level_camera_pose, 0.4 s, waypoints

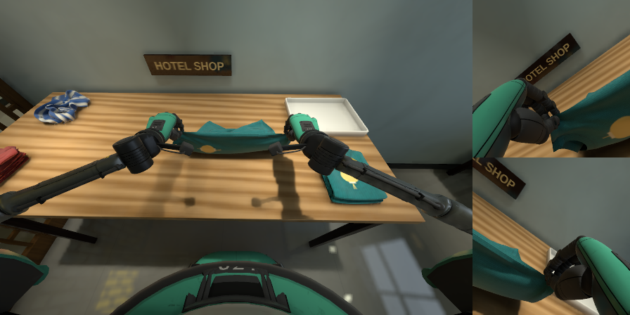R 174 380 382, 0 88 48, 1 -48 88, 0, tips 15 50 121, 19 58 126, 3 54 124, -13 50 122, -28 53 109. L -195 380 388, 1 87 49, -2 49 -87, 0, tips 17 -47 122, 22 -60 126, 4 -54 124, -12 -52 122, -27 -54 109. Base. Head 0 48. Camera 1323, 0 80 60, 100 0 0
R543595346500588548501452588000t500500500i500500500m500500500r500500500l500500500 L451595347501587549498549413000t500500500i500500500m500500500r500500500l500500500 B500500500 E500500

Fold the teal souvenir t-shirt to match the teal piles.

R544605335500586551501449586000t504519490i500481492m501495498 L451606337501586551498551414000t502479489i498518492m500504498
